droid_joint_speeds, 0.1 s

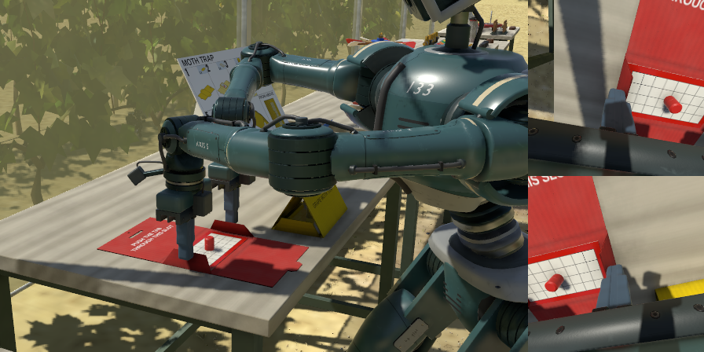R joints 95 57 -104 126 -93 81 -72, 358 -213 35, -1 -1 -100, -63 -78 1, 0. L joints 89 0 -96 72 91 -83 34, 470 -70 34, 0 -1 -100, -62 -78 0, 0. Torso joints 309. Base. Camera 618 964 503, -25 -92 -30, -97 26 2

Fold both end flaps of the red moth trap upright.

[0.12, 0.12, 0.03, -0.20, 0.16, 0.07, 0.26, 1.00, 0.10, 0.17, 0.01, 0.32, 0.06, -0.05, -0.48, 1.00, -0.006, 0.000, 0.000, 0.00]
